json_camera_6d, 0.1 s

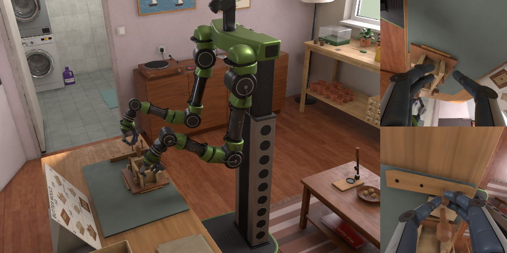R -350 96 2127, 9 87 49, 74 -39 55, 5, tips 0 -12 145, 12 9 146, -12 11 146. L -198 223 1734, -19 68 71, -75 36 -55, 33, tips 0 26 146, 12 -25 146, -12 -25 147. Base. Camera 1996, -5 -88 -47
{"right": {"position": [-0.350, 0.096, 2.127], "rotation": [-0.669, -0.312, 0.674, 0.737, -0.392, 0.550], "gripper": 0.005, "thumb": [0.000, -0.012, 0.145], "index": [0.012, 0.009, 0.146], "middle": [-0.012, 0.011, 0.146]}, "left": {"position": [-0.198, 0.223, 1.734], "rotation": [0.632, 0.639, -0.438, -0.751, 0.364, -0.551], "gripper": 0.033, "thumb": [0.000, 0.026, 0.146], "index": [0.012, -0.025, 0.146], "middle": [-0.012, -0.025, 0.147]}, "base": [0.000, 0.000, 0.000]}

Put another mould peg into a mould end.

{"right": {"position": [-0.350, 0.088, 2.122], "rotation": [-0.670, -0.313, 0.673, 0.737, -0.392, 0.551], "gripper": 0.000, "thumb": [0.000, -0.003, 0.142], "index": [0.012, 0.004, 0.144], "middle": [-0.012, 0.005, 0.144]}, "left": {"position": [-0.198, 0.223, 1.734], "rotation": [0.632, 0.639, -0.438, -0.751, 0.364, -0.551], "gripper": 0.033, "thumb": [0.000, 0.025, 0.146], "index": [0.012, -0.025, 0.146], "middle": [-0.012, -0.025, 0.147]}, "base": [0.000, 0.000, 0.000]}
